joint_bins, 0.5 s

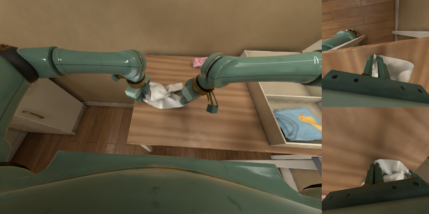R joints 96 40 -100 126 97 -79 77, 406 -86 47, 8 25 -96, -57 80 17, 2. L joints 89 33 -95 114 106 -100 2, 432 109 13, 1 0 -100, 93 -36 1, 14. Torso joints 247. Base. Head 3 64. Camera 167 3 460, 44 3 -90, 6 -100 0

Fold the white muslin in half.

128 128 128 128 128 128 128 0 128 127 129 124 129 128 125 14 128 128 128 128 128 128
